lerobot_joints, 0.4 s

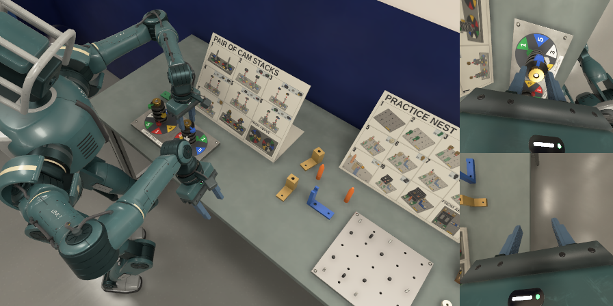R joints 124 44 -118 117 -96 81 102, 471 -224 161, 37 -23 -90, -54 -84 -1, 60. L joints 96 37 -87 114 97 -94 32, 393 114 128, -1 0 -100, -70 -71 0, 39. Torso joints 329. Base. Camera 494 -689 1038, 3 59 -81, 100 -6 0
{"right_j1.pos": 124.2, "right_j2.pos": 44.2, "right_j3.pos": -118.3, "right_j4.pos": 117.0, "right_j5.pos": -95.9, "right_j6.pos": 81.2, "right_j7.pos": 102.2, "right_grip.pos": 54, "left_j1.pos": 96.1, "left_j2.pos": 37.3, "left_j3.pos": -87.1, "left_j4.pos": 113.8, "left_j5.pos": 97.5, "left_j6.pos": -94.2, "left_j7.pos": 32.5, "left_grip.pos": 36, "t1.pos": 328.9, "forward.pos": 0.0, "left.pos": 0.0, "turn_left.pos": 0.0}

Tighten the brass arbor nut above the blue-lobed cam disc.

{"right_j1.pos": 124.3, "right_j2.pos": 44.2, "right_j3.pos": -118.2, "right_j4.pos": 116.9, "right_j5.pos": -95.8, "right_j6.pos": 81.3, "right_j7.pos": 102.2, "right_grip.pos": 54, "left_j1.pos": 97.5, "left_j2.pos": 37.2, "left_j3.pos": -88.6, "left_j4.pos": 113.7, "left_j5.pos": 98.2, "left_j6.pos": -93.3, "left_j7.pos": 58.8, "left_grip.pos": 17, "t1.pos": 328.1, "forward.pos": -0.1, "left.pos": 0.0, "turn_left.pos": 0.0}
